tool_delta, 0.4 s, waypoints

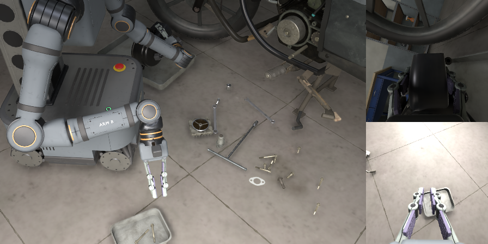R -57 939 645, 13 77 -62, -98 0 -21, 15. L -90 1042 1605, -46 1 89, 31 94 15, 69. Camera 1190, 1 72 70, 100 -1 0

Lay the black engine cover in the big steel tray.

R500500500500500500500 L501507501499498503490
